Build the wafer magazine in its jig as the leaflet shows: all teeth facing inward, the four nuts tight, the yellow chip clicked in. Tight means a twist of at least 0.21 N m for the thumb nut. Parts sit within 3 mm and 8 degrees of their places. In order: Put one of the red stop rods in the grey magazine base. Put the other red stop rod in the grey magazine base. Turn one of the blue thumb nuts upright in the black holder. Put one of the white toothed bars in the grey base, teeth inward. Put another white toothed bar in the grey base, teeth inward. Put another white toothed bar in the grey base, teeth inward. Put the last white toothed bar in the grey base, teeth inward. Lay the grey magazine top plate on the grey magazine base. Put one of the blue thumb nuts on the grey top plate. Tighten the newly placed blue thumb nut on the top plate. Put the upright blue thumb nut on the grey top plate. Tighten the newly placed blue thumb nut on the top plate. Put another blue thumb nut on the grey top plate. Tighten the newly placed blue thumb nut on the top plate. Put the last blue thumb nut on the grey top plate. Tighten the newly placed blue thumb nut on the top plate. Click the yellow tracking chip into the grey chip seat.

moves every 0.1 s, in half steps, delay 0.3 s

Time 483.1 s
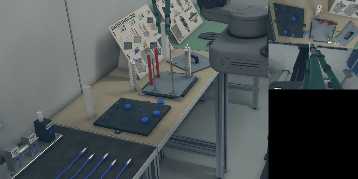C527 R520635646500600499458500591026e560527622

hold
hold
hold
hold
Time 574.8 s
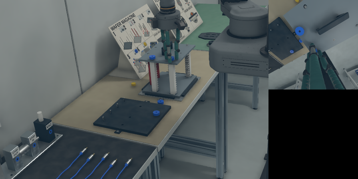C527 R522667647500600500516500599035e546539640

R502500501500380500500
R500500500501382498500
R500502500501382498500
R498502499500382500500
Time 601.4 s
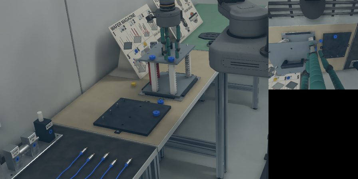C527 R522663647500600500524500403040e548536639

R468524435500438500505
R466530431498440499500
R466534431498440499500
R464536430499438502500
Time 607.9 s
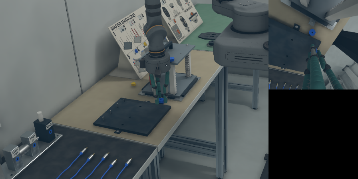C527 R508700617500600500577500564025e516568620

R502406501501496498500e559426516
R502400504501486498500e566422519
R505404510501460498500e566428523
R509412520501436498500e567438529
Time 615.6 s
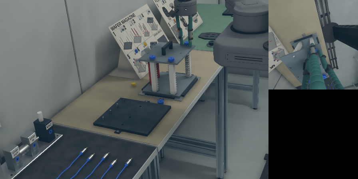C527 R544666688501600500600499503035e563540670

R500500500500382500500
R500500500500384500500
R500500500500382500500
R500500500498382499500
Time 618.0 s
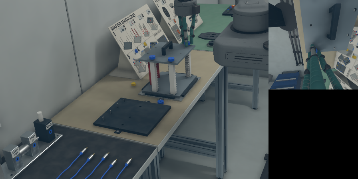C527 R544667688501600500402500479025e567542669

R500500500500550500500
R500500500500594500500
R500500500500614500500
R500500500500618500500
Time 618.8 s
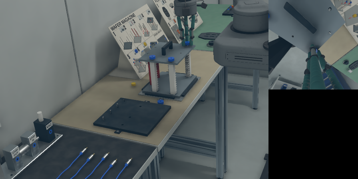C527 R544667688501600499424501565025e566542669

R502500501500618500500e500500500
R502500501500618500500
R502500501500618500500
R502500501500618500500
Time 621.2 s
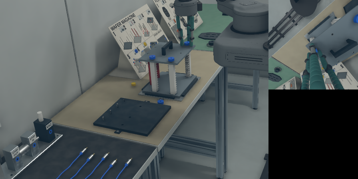C527 R544667688500600500464500407035e559539670

R499500502500384500500
R500500500500382500500
R498500499500380500500e516506501
R500500500500382500500
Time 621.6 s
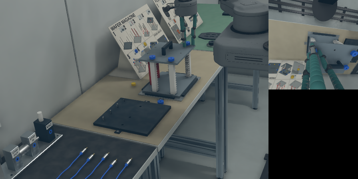C527 R544667688500600500546500411035e561539670

R503500499498382499500
R500500500498382499500
R497500501499384502500
R499500502499384502500
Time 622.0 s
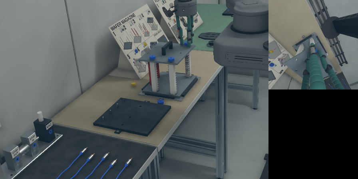C527 R544667688500600500598500481035e563540670

R502500501500380500500
R501500498500382500500
R498500499500384500500
R500500500500382500500
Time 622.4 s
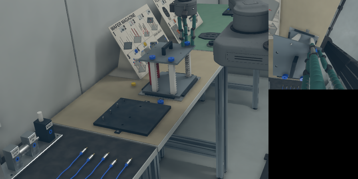C527 R544667689500600500576500564035e564541670

R502500501498382499500
R502500501498382499500
R499500502500382500500
R498500499500382500500
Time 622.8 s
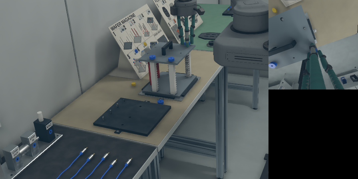C527 R544667688500600500498500600035e565541670

R501500498500382500500
R500500500500380500500
R500500500500382500500
R500500500500390500500e509504496
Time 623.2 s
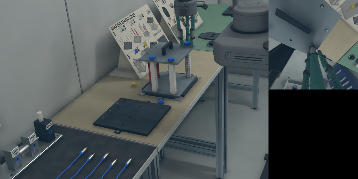C527 R544667688500600499421501561035e566542670

R500500500500432500500
R502500501500476500500
hold
hold
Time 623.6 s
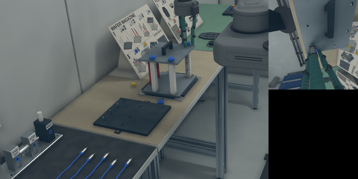C527 R544667688501600500401500483035e567542669

R500500500500502500483
hold
hold
hold
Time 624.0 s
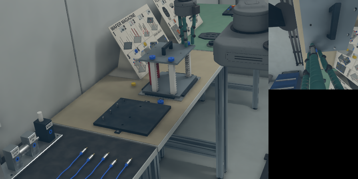C527 R544667689501600500402500479035e568543669

hold
R502500501
hold
R502500501500500500490
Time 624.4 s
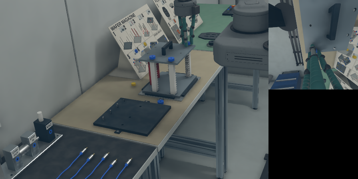C527 R544667688500600500402500479026e567543669

R502500501500508500500
R502500501500548500500
R502500501500594500500
R502500501500616500500
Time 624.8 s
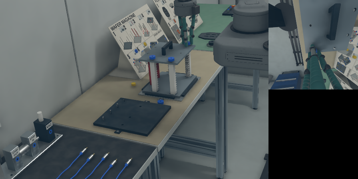C527 R544667688500600500402500480025e567543669

R502500501500618500500
R502500501500618500500
R502500501500618500500
R503500499500620500500
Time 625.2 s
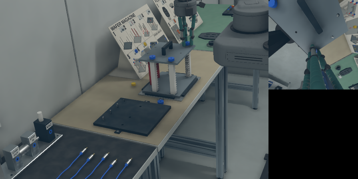C527 R544667688500600500412501547025e567542669

R503500499500618500500
R503500499500616500500e500500500
R503500499500620500500
R501500498500620500500
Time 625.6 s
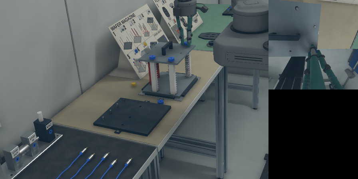C527 R544667689500600499481501598025e566542670

R501500498500618500500
R501500498500616500500
R501500498500618500500
R500500500500618500500
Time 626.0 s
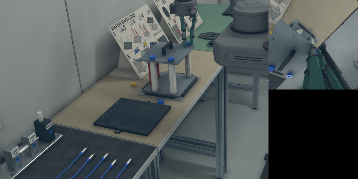C527 R544667689500600500565500576025e565541670

R500500500500618500500
R500500500500618500500e498500499
R500500500500618500500
R500500500500616500500
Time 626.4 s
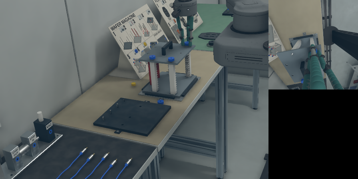C527 R544667689500600500600500497025e563540670

R500500500500616500500
R500500500500618500500
R500500500500618500500
R500500500500618500500
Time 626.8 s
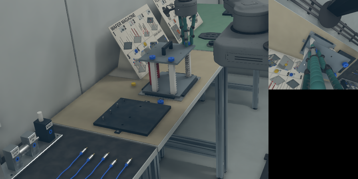C527 R544667688500600500561500420025e562540670

R500500500500610500510
R500500500500568500500
R499500502500524500500
hold
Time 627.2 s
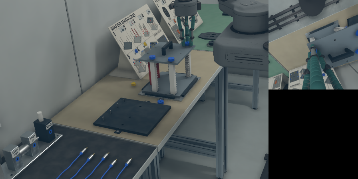C527 R544667688500600500477500403025e560539670

R500500500500490500500
R500500500500450500500
R500500500500406500500
R500500500500386500500
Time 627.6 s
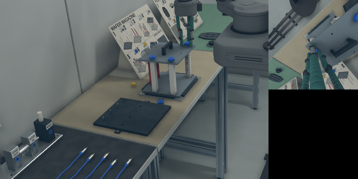C527 R544667688500600500458500409035e559539670

R500500500500382500500e516504501
R500500500500382500500
R503500499500382500500
R500500500497382501500
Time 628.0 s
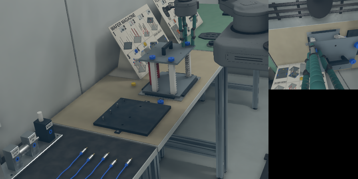C527 R544667688500600500525500403035e560539670

R497500501497382501500
R500500500500382500500
R503500499500382500500
R500500500500382500500
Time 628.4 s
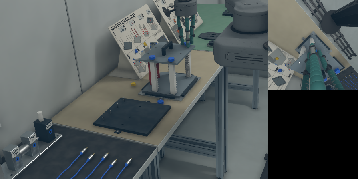C527 R544667689500600500591499459035e562540670

R499500502499382502500
R500500500500382500500
R500500500500382500500
R500500500500382500500
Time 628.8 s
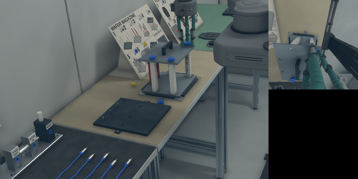C527 R544667688500600500589500546035e563541670

R500500500498382499500
R500500500498384499500
R500500500500382500500
R500500500500382500500
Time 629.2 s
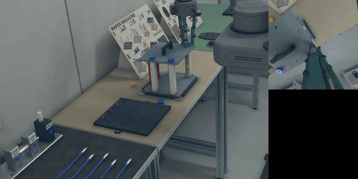C527 R544667688500600500520500598035e565541670

R500500500500382500500
R500500500500382500500e511506498
R500500500500380500500
R502500501500382500500
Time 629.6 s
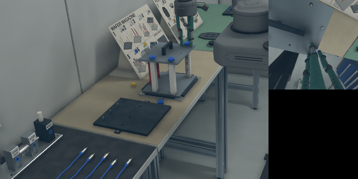C527 R544667688500600500436501577035e566542670

R500500500500392500500
R498500499500432500500
hold
hold
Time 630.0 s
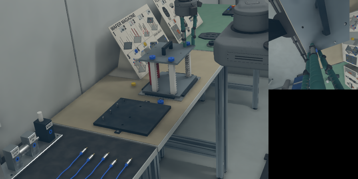C527 R544667688500600500400500499035e567543669

hold
R499500502500500500483
hold
R500500500
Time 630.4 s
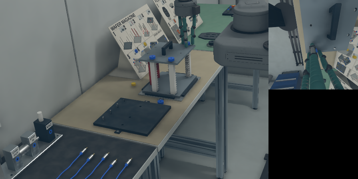C527 R544667688500600500402500479035e567543669

hold
hold
hold
hold
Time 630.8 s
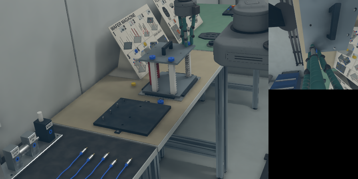C527 R544667689500600500402500479026e567543669

R501500498500500500490
R501500498500526500500
R501500498500574500500
R501500498500608500500
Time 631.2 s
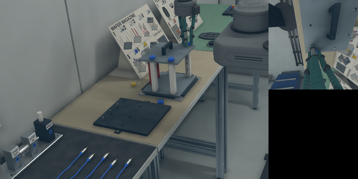C527 R544667689500600500402500479025e567543669

R501500498500618500500
R501500498500618500500
R500500500500618500500
R500500500500620500500
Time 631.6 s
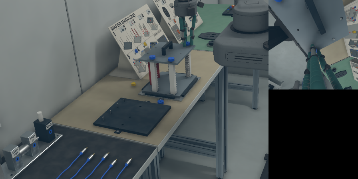C527 R544667689500600500407500537025e567542669

R500500500500618500500e503502499
R500500500500618500500
R500500500500618500500
R500500500500618500500
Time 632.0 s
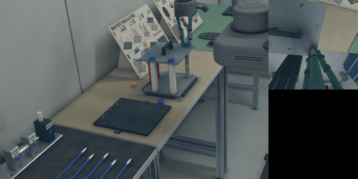C527 R544667688500600500471500596025e565542670

R500500500500620500500
R500500500500618500500
R500500500500618500500
R500500500500618500500
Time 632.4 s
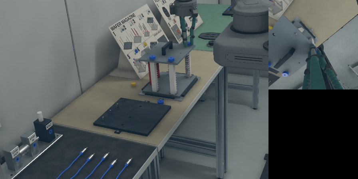C527 R544667688500600499556500583025e565542670

R500500500500618500500
R500500500500620500500
R502500501500618500500
R502500501500618500500
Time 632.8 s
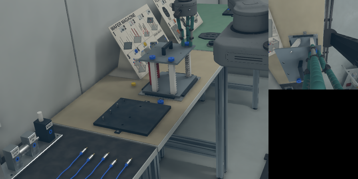C527 R544667688500600499600500509025e564541670

R502500501500620500500
R502500501500620500500
R502500501500618500500
R502500501500618500500e496500500
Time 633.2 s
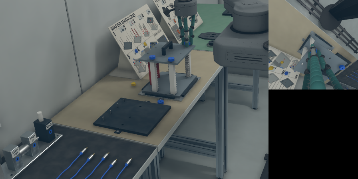C527 R544667688500600499569500428025e562540671

R502500501500618500500
R503500499500592500510
R503500499500544500500
hold
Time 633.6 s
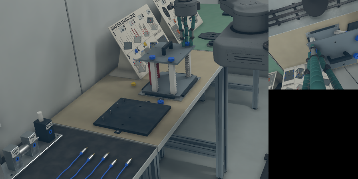C527 R544667688500600500487500401025e560540671

hold
R497500501500472500500
R497500501500426500500
R500500500501392498500
